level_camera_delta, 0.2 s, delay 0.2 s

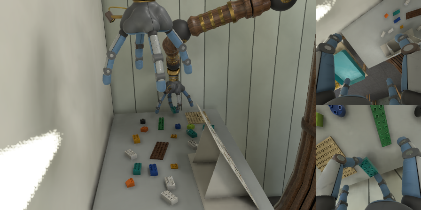R 70 716 1758, 0 100 0, -37 0 93, 58, tips 0 -38 178, 116 0 177, 0 40 178, -117 0 176. L -34 218 784, 0 100 0, -29 0 96, 195, tips 0 110 179, 110 0 179, 0 -110 179, -110 0 179. Camera 769, -2 37 93, 100 5 0

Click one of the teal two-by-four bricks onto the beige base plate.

R503489496500494500485t500521491i501500500m500471486r501500500 L500500500500500500500
